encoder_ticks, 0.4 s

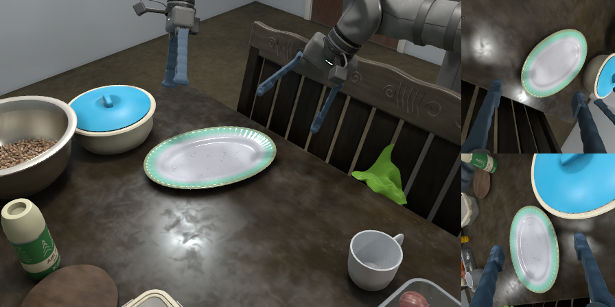R joints 102 4 119 93 79 97 83, 553 -518 157, 51 27 -82, -41 -76 -51, 124. L joints 81 -2 -94 89 84 -72 138, 487 -244 159, 25 -44 -86, 30 -81 50, 124. Camera 1162 155 670, -59 -50 -63, -63 78 -2
3212,2091,3398,3106,2946,3149,2992,124,2972,2026,984,3060,2999,1231,3619,124

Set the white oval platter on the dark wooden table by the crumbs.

done
